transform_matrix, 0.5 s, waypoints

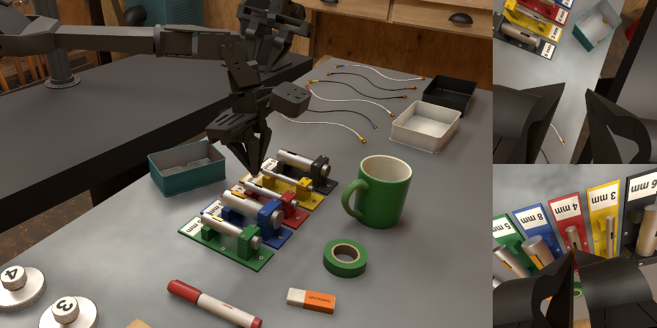R 493 -50 73, 24 4 -97, -12 99 1, 3. L 351 133 160, -1 -41 -91, -97 -22 11, 28. Camera 885 -530 476, -55 64 -54, 76 65 1
right matrix: -0.964 -0.115 0.239 0.493 -0.110 0.993 0.036 -0.050 -0.242 0.008 -0.970 0.073; gripper: 0.003
left matrix: 0.242 -0.970 -0.009 0.351 -0.884 -0.217 -0.413 0.133 0.399 0.108 -0.911 0.160; gripper: 0.028

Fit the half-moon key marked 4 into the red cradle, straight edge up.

right matrix: -0.962 -0.114 0.250 0.496 -0.111 0.993 0.028 -0.050 -0.251 -0.001 -0.968 0.069; gripper: 0.000
left matrix: 0.248 -0.969 -0.007 0.351 -0.891 -0.226 -0.394 0.142 0.380 0.104 -0.919 0.160
